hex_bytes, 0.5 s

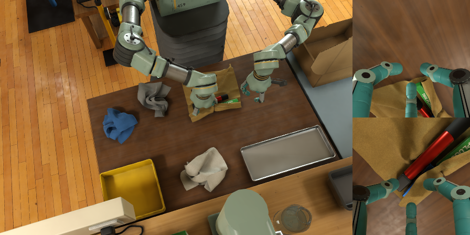R 21 1101 558, -6 99 16, 51 17 -84, 44, tips 0 -30 147, 26 15 147, -26 15 147. L 245 1092 596, 0 100 0, 27 0 -96, 33, tips 0 24 146, 21 -12 147, -21 -12 146. Base. Camera 1953, -7 91 42, 100 7 0

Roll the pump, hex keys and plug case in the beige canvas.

85582087883B80C9B9B1580080080080080080080080080081F80A7BE800800800C50800800800800800800800800800800800800
